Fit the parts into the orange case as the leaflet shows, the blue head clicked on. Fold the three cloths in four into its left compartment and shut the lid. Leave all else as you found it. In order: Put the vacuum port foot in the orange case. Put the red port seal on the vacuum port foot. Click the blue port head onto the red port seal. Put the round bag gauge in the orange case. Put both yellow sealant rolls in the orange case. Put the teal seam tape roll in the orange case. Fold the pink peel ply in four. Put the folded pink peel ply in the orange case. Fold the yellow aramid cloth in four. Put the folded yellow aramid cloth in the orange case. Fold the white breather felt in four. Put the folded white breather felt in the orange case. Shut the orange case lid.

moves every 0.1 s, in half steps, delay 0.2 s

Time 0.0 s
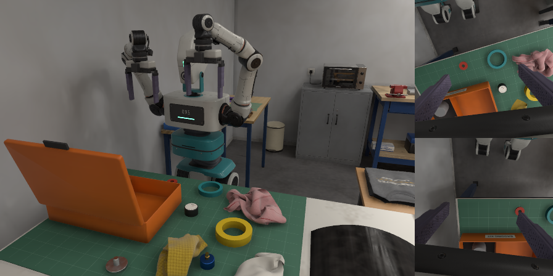C520 R427576584500600500588500453128e402534650 L496563544500600500588500453128e546532587

hold
B500500502
B500500509
B500500517
B500500526
B500500534
L502500501 B500500542
R503500499 B500500549
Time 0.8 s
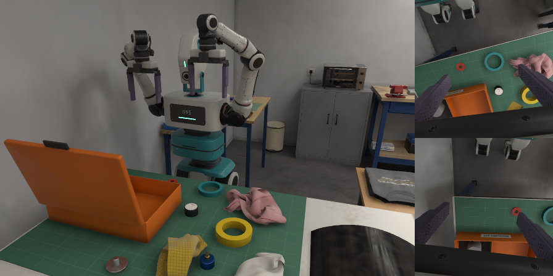C520 R431576581500600500591500458128e402534646 L501563545500600500590500457128e549532590

B500500556
B500500562
L502500501 B500500567
B500500571
B500500574
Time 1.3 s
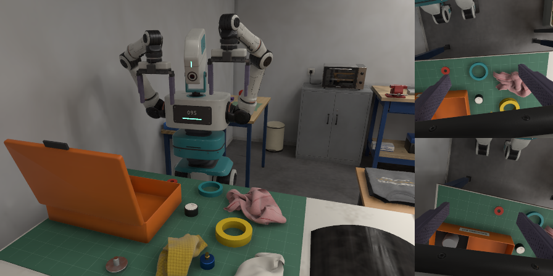C520 R447576571500600500597500476128e406534629 L523563550500600500597500476128e561532604

B500500577
B500500580
B500500581
B500500580
B500500579
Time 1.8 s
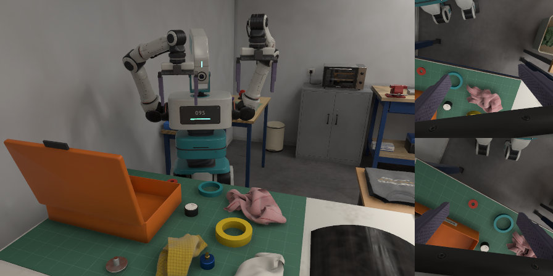C520 R472576563500600500600500505128e417534606 L551563564500600500600500505128e573532627

R500500500 L500500500 B500500578
B500500575
B500500571
B500500567
B500500561
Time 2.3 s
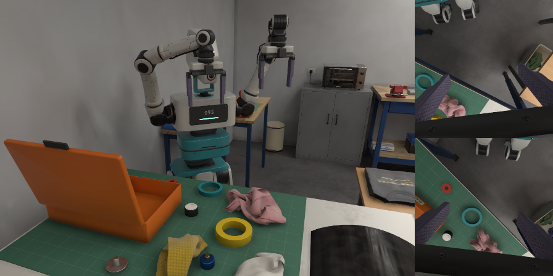C520 R501576562500600500594500535128e434534587 L576563587500600500594500535128e577532653

B500500555
B500500549
R498500499 B500500542
B500500533
L499500497 B500500525
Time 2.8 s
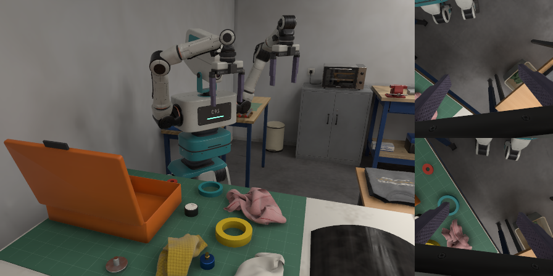C520 R521576567500600500583500555128e451534576 L589563608500600500584500555128e575532673

B500500517
R498500499 L499500497 B500500509
B503500502
B511500500
B522500500
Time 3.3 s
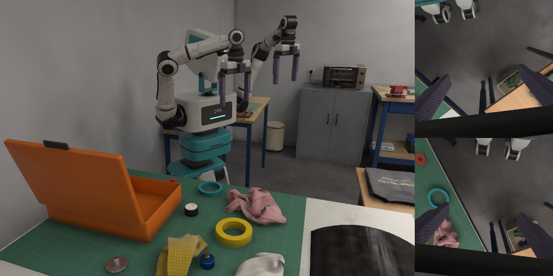C520 R528576570500600500578500562128e458534573 L592563617500600500578500562128e573532680

B532500500
B542500499
B550500500
B557500500
B561500500
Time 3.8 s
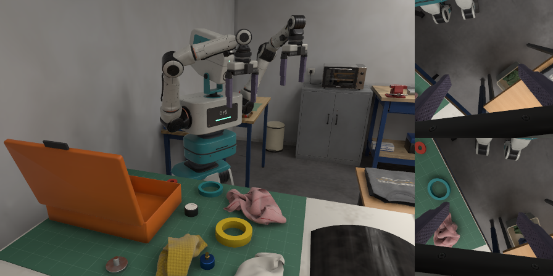C520 R536576560500600500578500562128e466534563 L600563606500600499578500562128e581532669

B564500500
B565500500
B565500499
B562500499
B558500500
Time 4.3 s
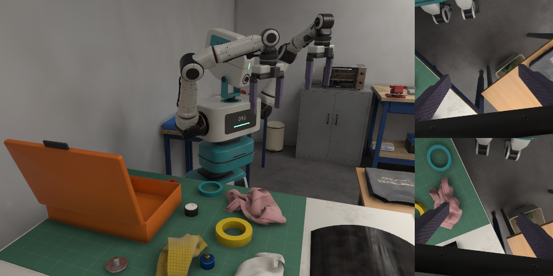C520 R558576533500600500578500562128e487534536 L622563579500600500578500562128e603532643

B552500500
B545500500
B536500500
B526500500
B516500500
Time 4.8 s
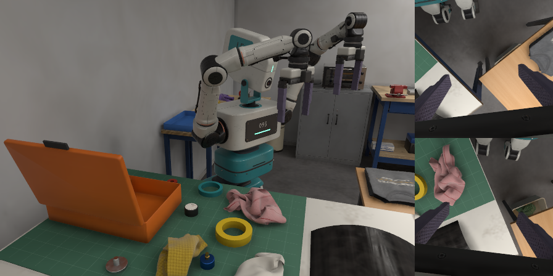C520 R577576508500600500579500562128e506534512 L641563555500600500579500562128e622532618

B506500499
B500500494
B499500485
B500500476
B501500466
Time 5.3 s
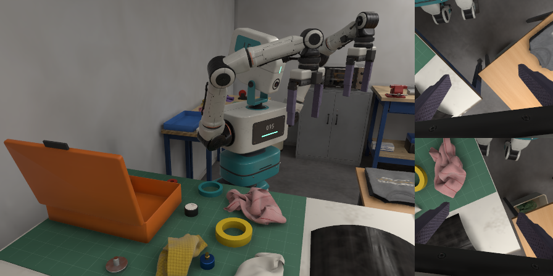C520 R581576502500600500579500561128e510534506 L645563548500600500579500561128e627532612

R499500497 B501500457
L498500499 B501500449
R498500499 B500500442
L499500497 B500500436
B500500431
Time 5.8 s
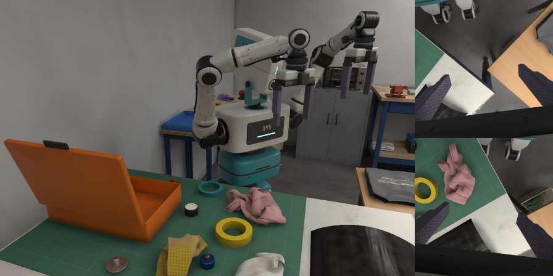C520 R569576497500600500587500550128e499534511 L639563534500600500587500550128e629532599

B500500427
R498500499 B500500423
B500500421
B500500421
B500500421
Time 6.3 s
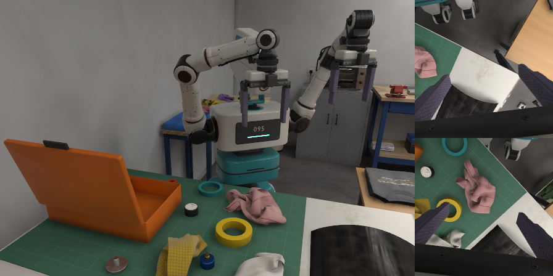C520 R543576493500600500597500525128e480534525 L621563510500600500597500524128e629532575

B500500423
B500500426
B500500431
B500500436
R502500501 B500500442
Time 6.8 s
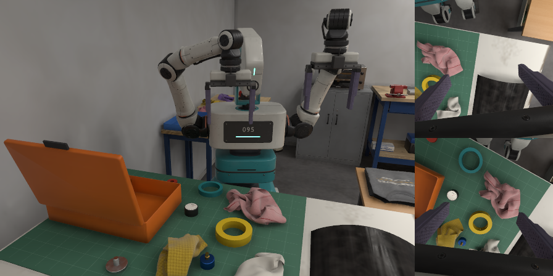C520 R516576497500600500600500495128e465534546 L595563490500600500600500495128e622532550

B500500449
B500500457
B500500465
L502500501 B500500475
B500500485
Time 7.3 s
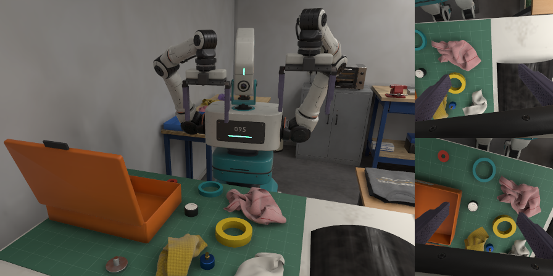C520 R497576505500600500596500474128e458534564 L573563481500600500596500474128e612532534

R503500499 B501500494
L502500501 B508500499
B518500500
B521500500
B513500500
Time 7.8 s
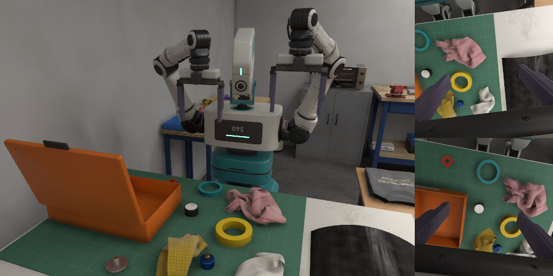C520 R493576507500600500595500469128e457534567 L567563479500600499595500469128e609532529

hold
hold
hold
hold
L499502496
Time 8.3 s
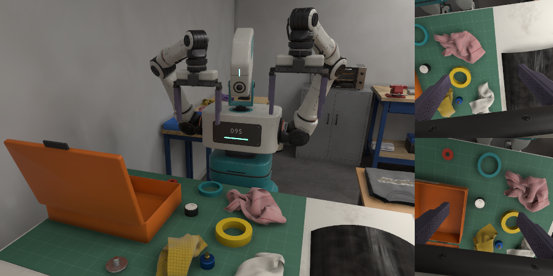C520 R491576501500600500595500469128e455534561 L566563473500600500595500469128e608532524

hold
hold
hold
hold
L484506484495502502500
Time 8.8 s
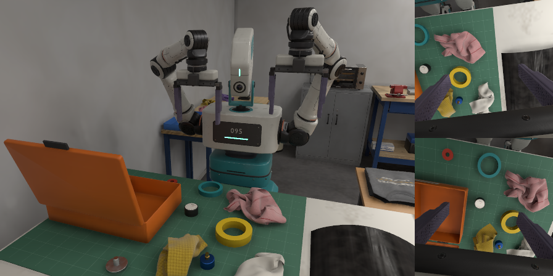C520 R491576501500600500595500469128e455534561 L565563473500600500595500469128e608532524

L467512467490504505500e497510473
L451516451487504506500e497518454
L442520437484504509500e496522446
L437522433481506510500e492526444
L434522434480506510500e489528447
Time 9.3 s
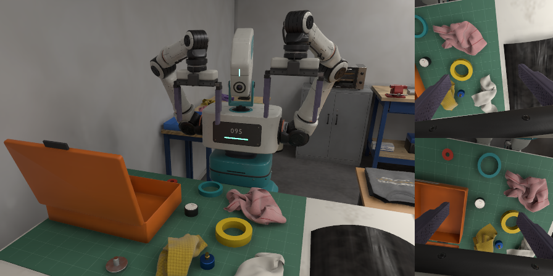C520 R491576501500600500595500469128e455534561 L559565467497600494594501466128e607534518

L434520434480506510500
L434520434481506510500
L434520434481506510500e479520469
L434520434480508510500e480520467
L435520432479508512500e477516475
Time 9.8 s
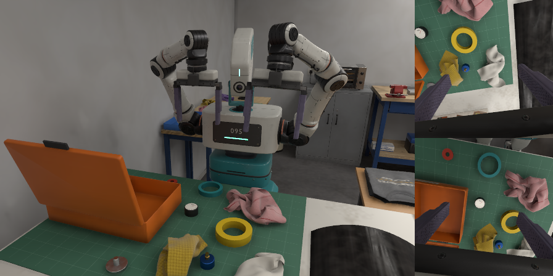C520 R491576501500600500595500469128e455534561 L541571448487597477592503461128e602540506

L436518435479506512500
L436518435480506510500
L434520434481506510500
L434520434481506510500
L434518434480506510500
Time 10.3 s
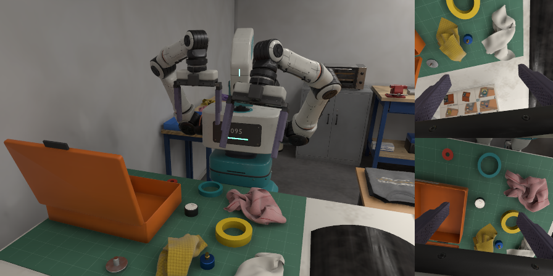C520 R491576501500600500595500469128e455534561 L523577430477589461589504455128e594545498

L434518434480506510500
L434518434480506510500
L436518435480506510500
L436516435479506512500e458528485
L433516436479506512500e454532486
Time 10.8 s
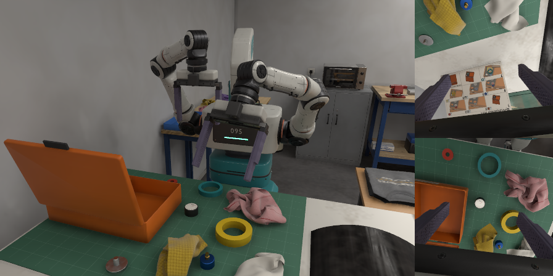C520 R491576501500600500595500469128e455534561 L505582412467579449586503449128e583553492

L433516436480506510500
L434516434480506510500
L437516438480506510500
L458510458485504507500
L478502479490502503500
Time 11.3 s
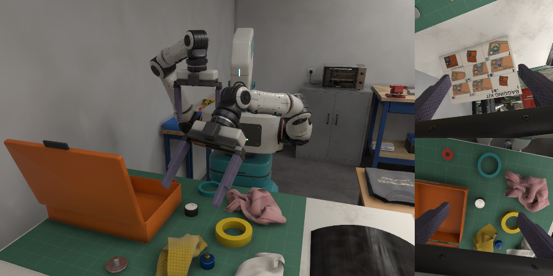C520 R491576501500600500595500469128e455534561 L487587395456565438583502444128e567564487

L484494490493502502500
L480494495493504502500e475524500
L487500489e480530502
L500510487499498502500e482524496
Le494510498
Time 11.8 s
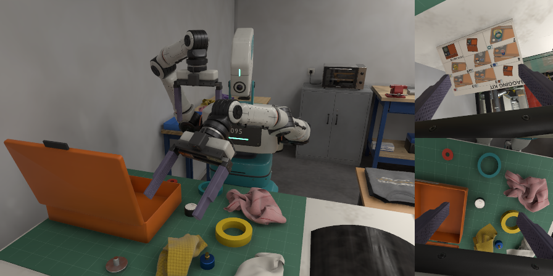C520 R491576501500600500595500469128e455534561 L479588389452558434580499441128e557573488

hold
hold
hold
hold
R500498500
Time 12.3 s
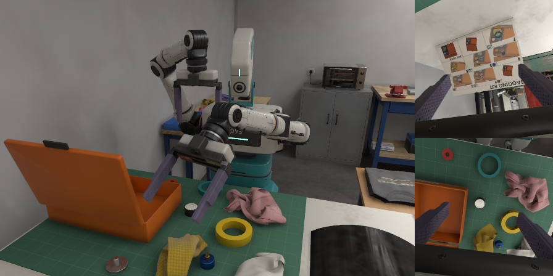C520 R491576501500600500595500469128e455535561 L479589387452557434581500441128e555576487

R500488500e500488500 L500488500e500488500
R500472500e500470500 L501472498e498472499
R500458500e500458500 L500458500e492460506
R500454500e501458498 L500454500e492456506
R500454500e501458498 L498454499e497456503
R500464500e497458501 L500462500e506458496
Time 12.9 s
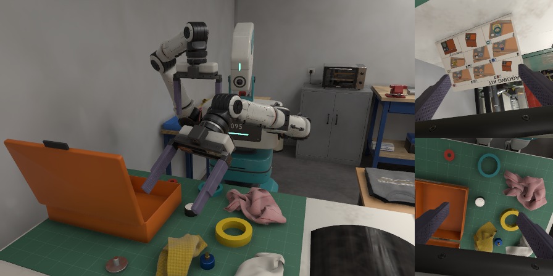C520 R491569501500600500595500469128e455529561 L479582387452557434581500441128e555571488

R500480500e497472503 L500478500e508474494
Le506492496
hold
hold
hold
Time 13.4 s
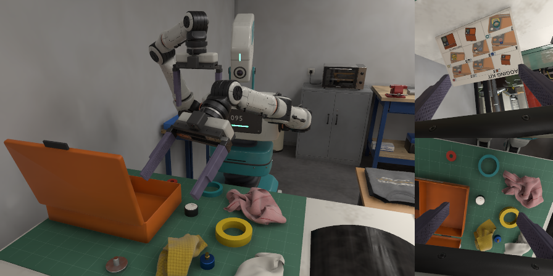C520 R491563501500600500595500469128e455521561 L479576387452557434581500441128e555563487

hold
L503500499
L505500498 B500500498
R497500501 L507500498500498500500 B500500495
R495500502500502500500 L507500498 B500500493
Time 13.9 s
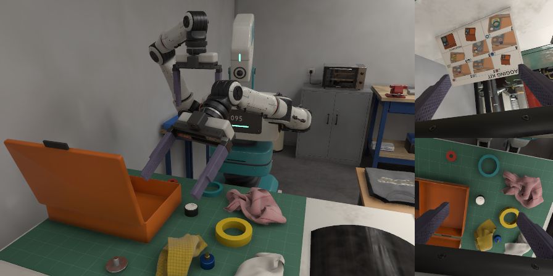C520 R491563501500600500595500469128e455521561 L479575387452557434581500441128e556563487

R494498504 L510498497 B500500491
R494498504500502500500 L519500494500498500500 B500500489
R497500503500502500500 L526500492500496500500 B500500487
R497500503500502500500 L529500491500496500500 B500500486
R495500502500502500500 L531500490500496500500 B500500484
